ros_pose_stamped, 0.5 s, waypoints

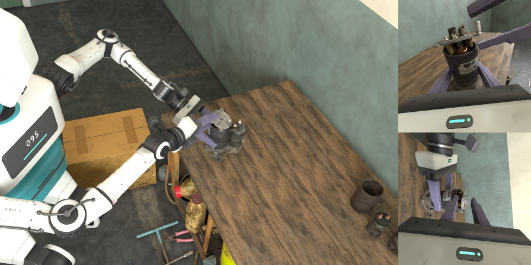R 532 372 212, 34 89 -30, 40 15 90, 40. L 559 409 104, 91 -16 -38, -18 -98 0, 75. Camera 771 -490 1141, -20 64 -74, 93 36 5
right_pose: {position: {x: 0.5316, y: 0.3723, z: 0.2115}, orientation: {x: 0.272, y: 0.758, z: 0.592, w: 0.011}}
right_gripper: {position: 0.0404}
left_pose: {position: {x: 0.5587, y: 0.4090, z: 0.1036}, orientation: {x: 0.827, y: -0.074, z: 0.554, w: 0.049}}
left_gripper: {position: 0.0755}

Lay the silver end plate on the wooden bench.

right_pose: {position: {x: 0.5336, y: 0.3737, z: 0.2102}, orientation: {x: 0.272, y: 0.758, z: 0.593, w: 0.013}}
right_gripper: {position: 0.0094}
left_pose: {position: {x: 0.5594, y: 0.4092, z: 0.1016}, orientation: {x: 0.827, y: -0.075, z: 0.555, w: 0.048}}
left_gripper: {position: 0.0632}
